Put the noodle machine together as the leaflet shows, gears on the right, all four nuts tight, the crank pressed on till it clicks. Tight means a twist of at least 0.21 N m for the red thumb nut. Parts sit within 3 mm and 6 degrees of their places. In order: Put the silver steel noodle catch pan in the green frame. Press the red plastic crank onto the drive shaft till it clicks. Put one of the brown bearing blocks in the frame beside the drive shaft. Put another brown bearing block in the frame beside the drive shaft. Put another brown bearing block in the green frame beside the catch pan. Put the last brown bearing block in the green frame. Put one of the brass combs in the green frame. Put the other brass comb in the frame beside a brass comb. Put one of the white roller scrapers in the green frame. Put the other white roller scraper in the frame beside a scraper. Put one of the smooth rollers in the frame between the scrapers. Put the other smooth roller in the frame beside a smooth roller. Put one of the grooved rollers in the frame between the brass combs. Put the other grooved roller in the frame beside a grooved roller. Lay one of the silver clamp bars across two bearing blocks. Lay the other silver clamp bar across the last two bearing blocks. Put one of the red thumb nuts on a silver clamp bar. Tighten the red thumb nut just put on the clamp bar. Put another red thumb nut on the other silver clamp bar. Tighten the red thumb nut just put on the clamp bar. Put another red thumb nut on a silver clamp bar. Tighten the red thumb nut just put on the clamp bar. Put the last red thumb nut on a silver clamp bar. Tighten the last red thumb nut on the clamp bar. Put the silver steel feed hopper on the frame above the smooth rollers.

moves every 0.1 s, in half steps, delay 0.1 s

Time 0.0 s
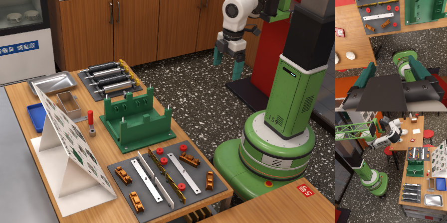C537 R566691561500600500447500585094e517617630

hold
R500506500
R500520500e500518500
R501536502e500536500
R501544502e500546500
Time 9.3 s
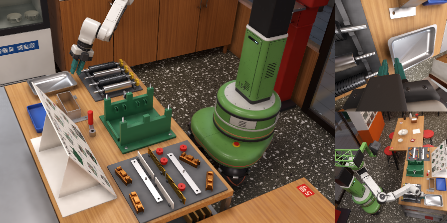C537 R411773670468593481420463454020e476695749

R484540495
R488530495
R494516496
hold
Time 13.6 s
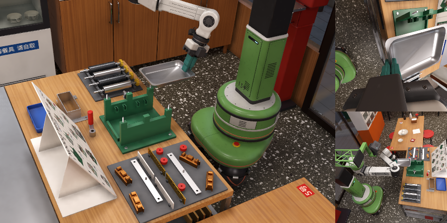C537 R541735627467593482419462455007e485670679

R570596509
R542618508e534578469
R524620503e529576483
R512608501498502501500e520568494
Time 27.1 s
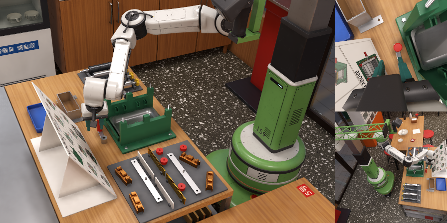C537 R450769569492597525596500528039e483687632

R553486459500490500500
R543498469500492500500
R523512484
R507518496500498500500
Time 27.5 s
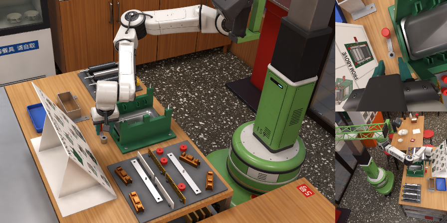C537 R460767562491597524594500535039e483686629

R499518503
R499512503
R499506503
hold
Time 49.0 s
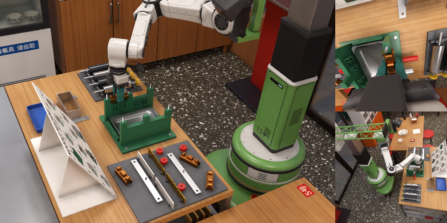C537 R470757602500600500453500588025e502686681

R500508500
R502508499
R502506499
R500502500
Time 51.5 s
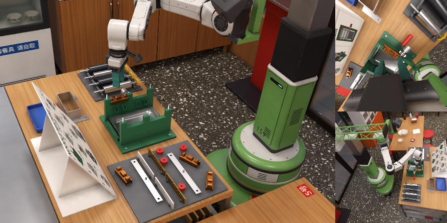C537 R470737602500600500527500596036e501677682

hold
hold
B496500500
B484499500
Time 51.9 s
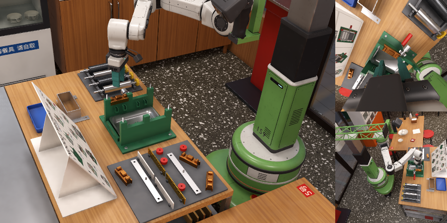C537 R470737602500600500528500596036e501677682

B471498500
B467498499
B474498499
B487499500
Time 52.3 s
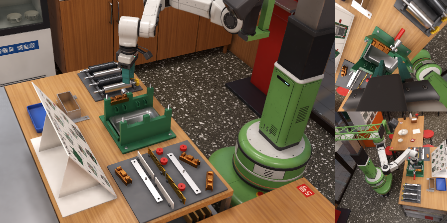C537 R479737608500600500528500596036e511677688

hold
hold
hold
hold
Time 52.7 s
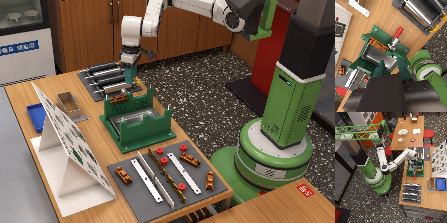C537 R482737609500600500528500596036e513677689

hold
R500500482500504500504
R501500459500508500500
R502502429500512500500
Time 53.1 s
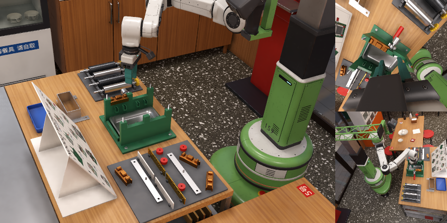C537 R482737608500600500530500596036e513677688

R501504405500518500500
R500504386500522500500e446502404
R500504377500524500500
R501504374498524501500
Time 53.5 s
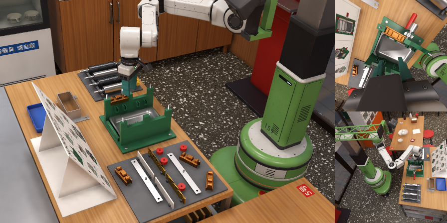C537 R481738590500600501541499591040e503678673

R501506371498524501500
R501508371500526500500e473506377
R501510371500526500500e482504377
R501516374498524501500e491508377
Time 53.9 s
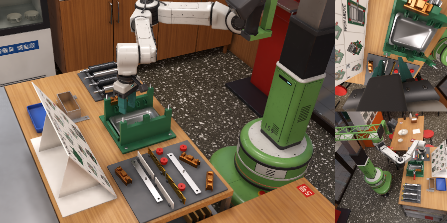C537 R481739559501600501559499581040e495680647

R501524376498524501500e500512377
R501534378498524501500e509516376
R501546383498522501500
R499562397499520503500
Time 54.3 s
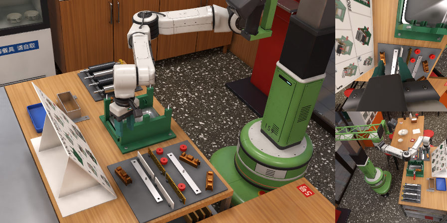C537 R481745533501600500572499569040e494682621

R501574414499516503500
R499578442498510501500
R498574470498506501500e520534460
R497558490
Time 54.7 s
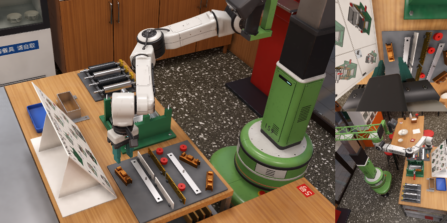C537 R482760517501600500579499561040e500690601

R497540499
R498524501
R498514501
hold
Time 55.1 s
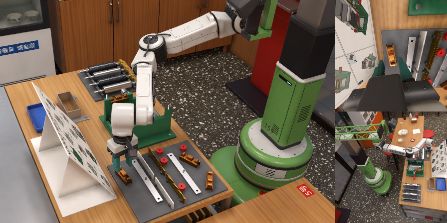C537 R481768516500600500579500561040e502695598

hold
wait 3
R501500502
hold
R501500502
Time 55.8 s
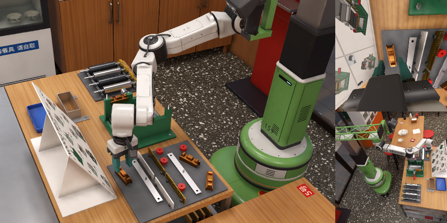C537 R481769516500600500579500561040e502695599

hold
hold
R502514504500502500500
R504532503
R502546504500502500500
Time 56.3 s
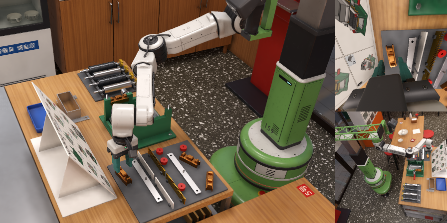C537 R481770517500600500580500561040e502696599

R501546502
R501540502e507516492
R500528500
R500514500
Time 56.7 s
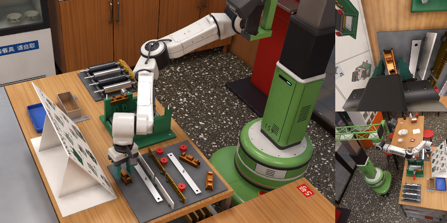C537 R482779517500600500580500560040e504701598

hold
R500500500
hold
hold
R500498500500500500460
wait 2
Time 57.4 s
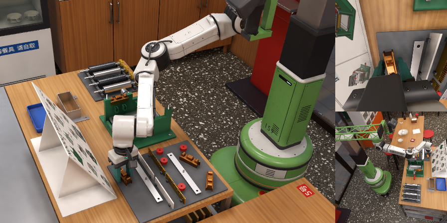C537 R482781517500600500580500560040e505701597

hold
hold
hold
hold
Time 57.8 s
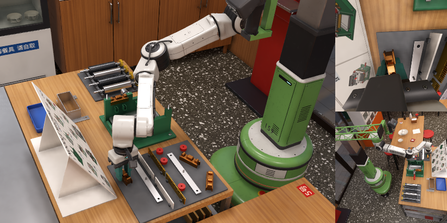C537 R481781517500600500580500560025e505701597

hold
R500490500
R500472500
R501440502
R500408504500498500500e478452518
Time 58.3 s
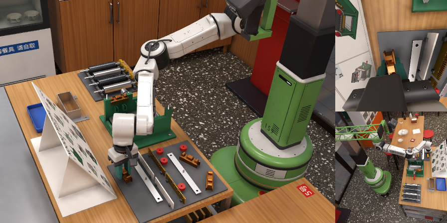C537 R481779517500600500580500560025e504700598

R500388518500492500500e471440531
R502382539502484499500e468438552
R505390567502472499500e467444580
R508406590499462498500e468450600
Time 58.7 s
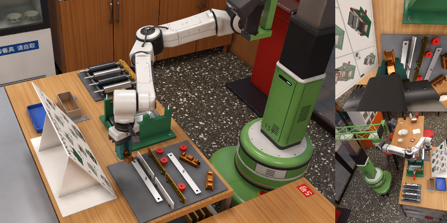C537 R482755523499600500575500566025e499690605

R509428610501454497500e475462614
R511448622502448499500e484470623
R512466629502446499500e494478629
R512478633502444499500e504482631
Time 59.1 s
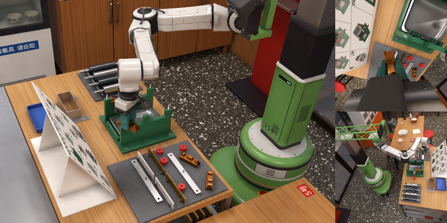C537 R484742542500600500553500585025e494681628

R510488634502444499500e514486628
R512494633502442499500e525494633
R512500633501442497500e535494630
R512504633501444497500e545494627
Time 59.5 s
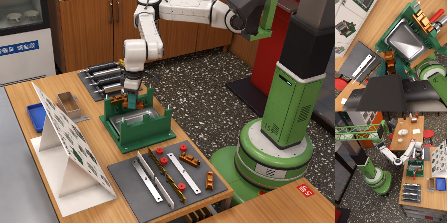C537 R487740573500600500509500600025e497679656

R512508633502444499500e554492623
R512512629500444500500e564494620
R510518616500450500500
R509524597502460499500
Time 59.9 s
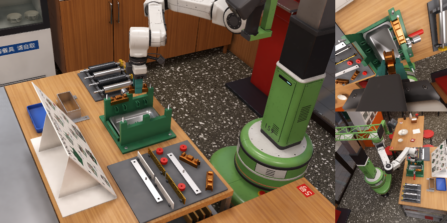C537 R489742601500600500470500595025e508678681

R508526568502472499500
R505528540500482500500
R503524519
R501516506
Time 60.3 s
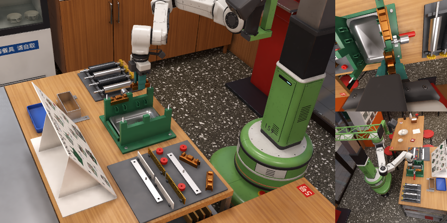C537 R491748613500600500452500588025e518680694

R498508501
hold
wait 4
R502500499
R502504499500498500500
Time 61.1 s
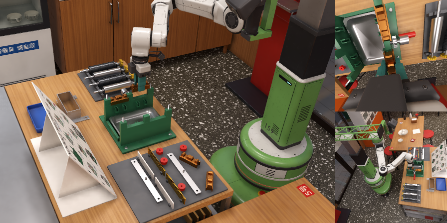C537 R490750613500600500453500588025e518682694

R502508499
R499506498
R499504498
hold
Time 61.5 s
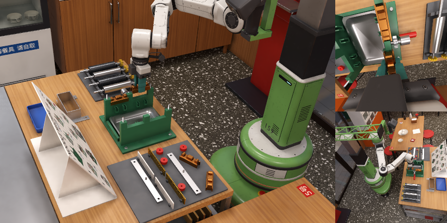C537 R490751613500600500452500588025e518683694

R503500501
R504498503
R502498504
R499500503502500499500
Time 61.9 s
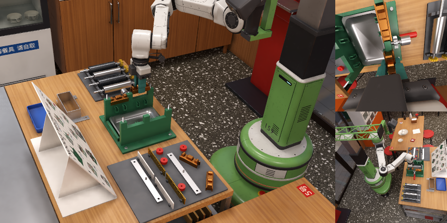C537 R491752613500600500452500588025e518683694

R496500502
R498500496
R500500496
R504500498
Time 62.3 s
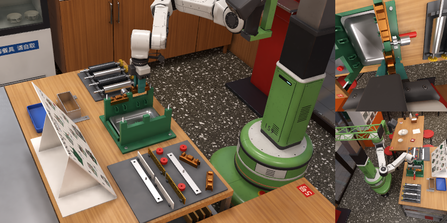C537 R490752613501600501452500588025e518683694

R505500502
R503504501
R501508502
R501510502e500500500
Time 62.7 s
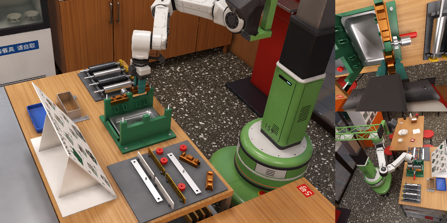C537 R490753613500600501452499588025e518684694

R501508502
R501508502
R500510500
R502510499
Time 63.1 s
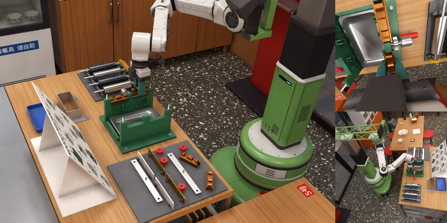C537 R490755613500600500452500588025e518684694

R502508499
R501508502
R501508502
R501508502
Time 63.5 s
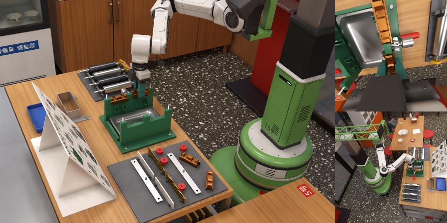C537 R490757613500600501452500588025e518686693

R502508499
hold
hold
R501498502499500498515
